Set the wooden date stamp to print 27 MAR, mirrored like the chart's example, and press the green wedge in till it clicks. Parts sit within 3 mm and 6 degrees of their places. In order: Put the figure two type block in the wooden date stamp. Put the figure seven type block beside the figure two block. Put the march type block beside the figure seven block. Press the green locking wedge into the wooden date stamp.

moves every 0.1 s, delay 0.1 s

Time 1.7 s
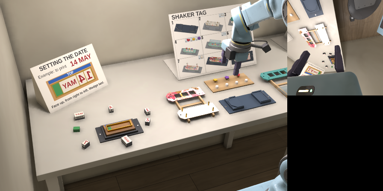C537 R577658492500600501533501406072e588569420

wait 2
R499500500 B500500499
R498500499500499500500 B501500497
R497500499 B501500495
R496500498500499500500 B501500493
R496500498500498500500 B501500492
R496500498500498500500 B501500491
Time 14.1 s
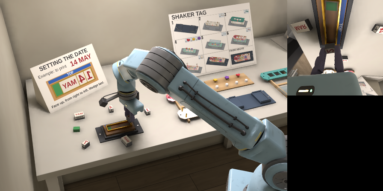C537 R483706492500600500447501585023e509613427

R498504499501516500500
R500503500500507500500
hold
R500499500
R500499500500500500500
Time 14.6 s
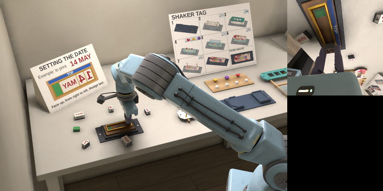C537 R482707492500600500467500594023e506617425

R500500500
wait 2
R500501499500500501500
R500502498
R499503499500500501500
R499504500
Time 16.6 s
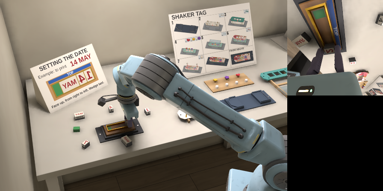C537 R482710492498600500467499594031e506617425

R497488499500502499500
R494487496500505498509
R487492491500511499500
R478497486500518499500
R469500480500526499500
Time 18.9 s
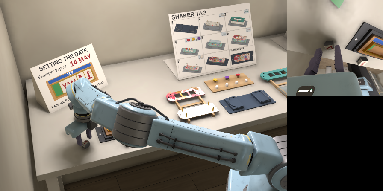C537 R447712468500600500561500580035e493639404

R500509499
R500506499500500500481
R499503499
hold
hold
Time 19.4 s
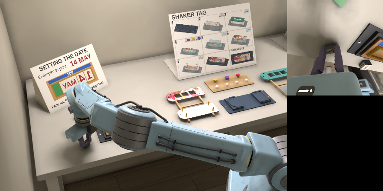C537 R447715468500600500560500580023e492641404

hold
R499496500
R500489500500500500490
R504479503500497500500
R509474506500492500500
R518476514500483500500e508478506
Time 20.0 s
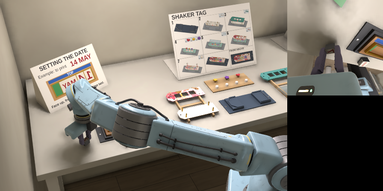C537 R448711468500600500559500581023e493638404

R528484521500474500500
R538492529500465500500
R543497532500459501500
R542500531499459500500
R537501527500464500500
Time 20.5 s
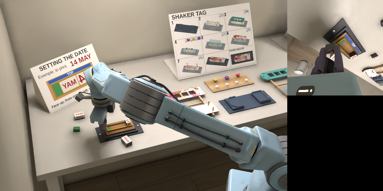C537 R464703481499600500510500600023e499623412

R526502519500474500500
R516502511500484500500
R507502505500492500500
hold
hold
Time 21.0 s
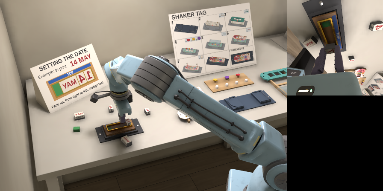C537 R477704490500600500467500594023e505616422

R500500500
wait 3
R500501500500500499500
R501503500500501498500
R501505500
R501505500
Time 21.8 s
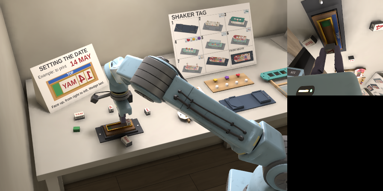C537 R477705490501600500467500594023e505617422

R501505500
R500506500
R500506500
R500505500
R500504500
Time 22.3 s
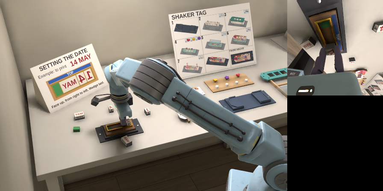C537 R477708490502600500467500595023e504619423

R501505500
R501504501
R502503501
R501501501501500500510
R500500501501500500508
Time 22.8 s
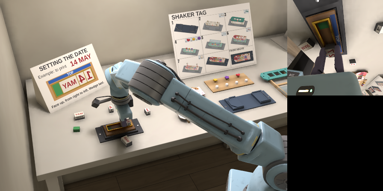C537 R478710490501600500468501595023e504620423

hold
hold
hold
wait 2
R500496500
R500491500
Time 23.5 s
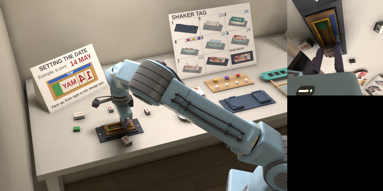C537 R478710490502600501468500595031e504620423

R501488499499503500500
R502487497499507501509
R504492493500515501500
R506497488500525501500
R508500484500535500500
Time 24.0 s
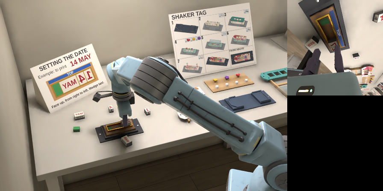C537 R479705488500600500484500599040e505617421

R511500480500542499500
R511501477500546499500e489509467
R511504477500546500500
R509508479500541500500
R508511483500533499500
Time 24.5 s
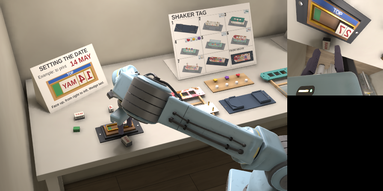C537 R485706477499600500560501580040e500620405

R505510488500523499500
R503508493500514500500
R502504497500506500500
hold
hold
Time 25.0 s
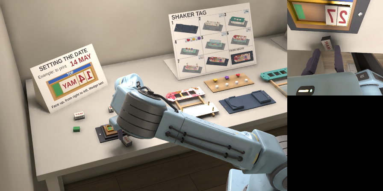C537 R487710472500600500582500558040e497625398

R500500500500500500500
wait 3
R497504498500500500495
R496509496
R497512497
R499511499
R499509500
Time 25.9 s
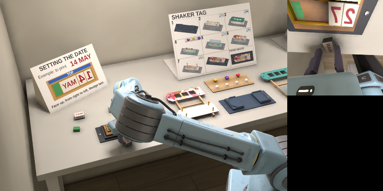C537 R485713471500600500582500557035e496627398

R499506499500500500481
hold
R499501499
hold
hold
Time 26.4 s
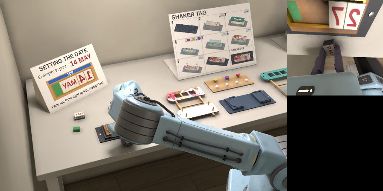C537 R485716471500600500582500557023e495629398

hold
R500496500500500500490
R500490500
R499481501500498500500
R498476503500494500500
R495477508500485500500
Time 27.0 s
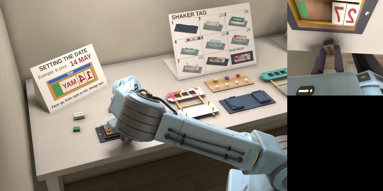C537 R485710471500600500580500559023e497626397

R491482513500476500500
R487490517500466500500
R485496520500458501500
R482499523500453501500
R482500522500453501500
